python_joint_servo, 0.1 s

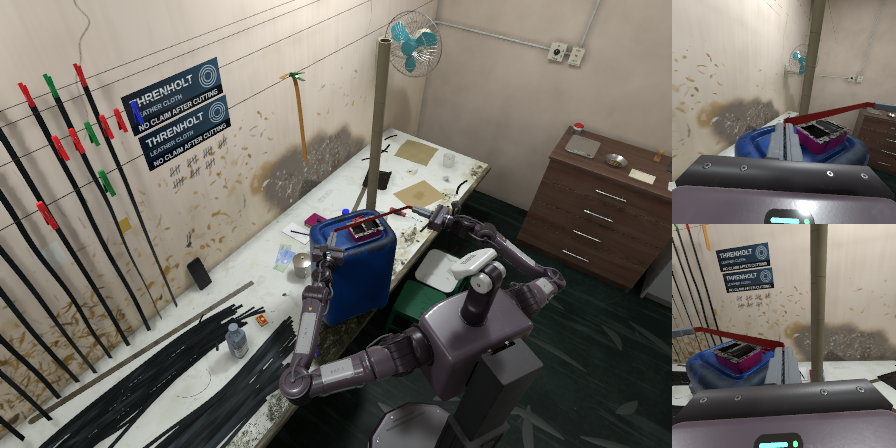R joints 25 61 -15 120 -22 -8 -107, 603 -174 560, 82 57 0, 57 -82 0, 2. L joints 33 74 -30 120 -10 -5 -100, 602 188 560, 82 -57 0, -57 -82 -1, 2. Torso joints 699. Base. Camera -425 662 1706, 65 -31 -69, -42 -91 1
right.servo_j([0.435, 1.061, -0.260, 2.088, -0.385, -0.141, -1.864])
right.gripper.move(0.002)
left.servo_j([0.584, 1.286, -0.527, 2.095, -0.170, -0.088, -1.747])
left.gripper.move(0.002)
torso.move(0.699)
base.move(0.000, 0.000, 0.000)

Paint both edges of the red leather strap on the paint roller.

right.servo_j([0.431, 1.064, -0.256, 2.089, -0.383, -0.143, -1.860])
right.gripper.move(0.000)
left.servo_j([0.582, 1.291, -0.525, 2.095, -0.168, -0.089, -1.741])
left.gripper.move(0.000)
